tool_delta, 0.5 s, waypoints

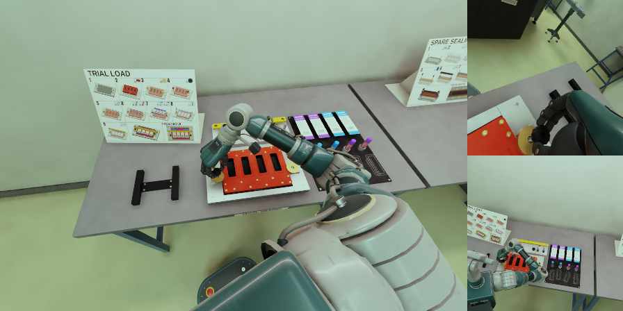R -60 574 317, 0 100 0, -83 0 -56, 22, tips 15 28 124, 24 64 125, 6 64 126, -10 42 56, -22 42 51. Base. Head -30 56. Camera 1541, 0 83 56, 100 0 0

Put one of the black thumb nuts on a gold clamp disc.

R499499518500500500485t501520494i498489497m500490496r500500500l500500500 B500500500 E501499
